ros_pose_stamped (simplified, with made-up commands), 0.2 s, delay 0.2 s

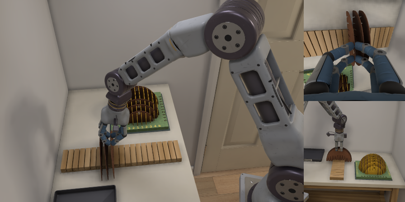R 862 -108 108, 20 8 -98, 92 33 21, 0, tips 18 -7 146, 18 7 146, -18 7 146, -18 -7 146. Base. Camera 566 536 854, 17 -75 -64, -97 -23 0
pose: {position: {x: 0.8616, y: -0.1079, z: 0.1079}, orientation: {x: 0.571, y: 0.814, z: 0.088, w: 0.059}}
gripper: {position: 0.0000}
thumb: {thumb_x: 0.0184, thumb_y: -0.0067, thumb_z: 0.1458}
index: {index_x: 0.0184, index_y: 0.0069, index_z: 0.1456}
middle: {middle_x: -0.0184, middle_y: 0.0068, middle_z: 0.1456}
ring: {ring_x: -0.0184, ring_y: -0.0066, ring_z: 0.1458}
base: {forward: 0.0000, left: 0.0000, turn_left: 0.000}

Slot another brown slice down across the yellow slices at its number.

pose: {position: {x: 0.8634, y: -0.1085, z: 0.1267}, orientation: {x: 0.574, y: 0.819, z: -0.001, w: -0.001}}
thumb: {thumb_x: 0.0184, thumb_y: 0.0026, thumb_z: 0.1416}
index: {index_x: 0.0184, index_y: -0.0083, index_z: 0.1385}
middle: {middle_x: -0.0184, middle_y: -0.0074, middle_z: 0.1386}
ring: {ring_x: -0.0184, ring_y: 0.0090, ring_z: 0.1384}
base: {forward: 0.0001, left: 0.0000, turn_left: 0.000}
